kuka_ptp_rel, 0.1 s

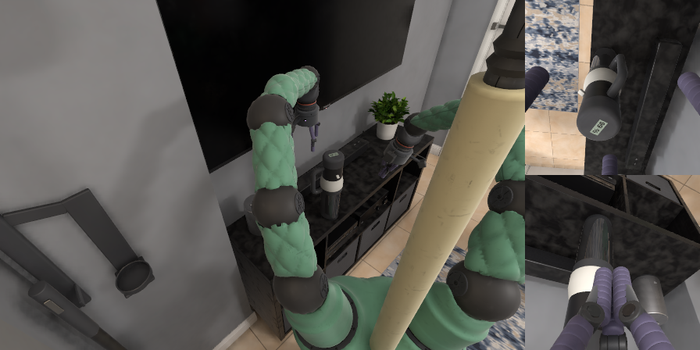R joints 1 28 14 89 -7 43 -99, 586 -150 372, 10 26 -96, -97 -19 -15, 2. L joints -12 27 12 70 -21 76 7, 595 144 529, 0 1 -100, 18 98 0, 102. Torso joints 341. Camera -267 176 1116, 75 13 -64, 8 -99 -11

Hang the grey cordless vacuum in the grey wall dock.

R: PTP_REL {A1 1.00, A2 0.25, A3 -0.71, A4 -0.82, A5 0.74, A6 2.33, A7 -5.23}
R: GRIP(0.5)
L: PTP_REL {A1 -0.65, A2 4.26, A3 -0.86, A4 -3.90, A5 0.43, A6 1.01, A7 -0.36}
